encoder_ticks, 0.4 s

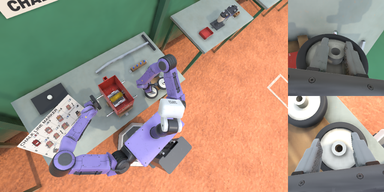R joints 134 14 7 127 101 63 165, 296 -339 91, -35 -50 -79, -82 58 0, 55. L joints 134 41 33 123 -92 -33 -10, 505 139 172, 42 -30 -86, 88 -8 47, 29. Torso joints 744. Base. Camera 128 198 1321, 13 -33 -93, -68 -71 15
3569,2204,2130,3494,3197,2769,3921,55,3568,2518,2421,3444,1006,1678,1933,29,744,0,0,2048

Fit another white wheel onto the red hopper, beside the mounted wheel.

3484,2185,2134,3454,3184,2729,3972,55,3397,2479,2421,3296,882,1772,1928,19,745,0,0,2048
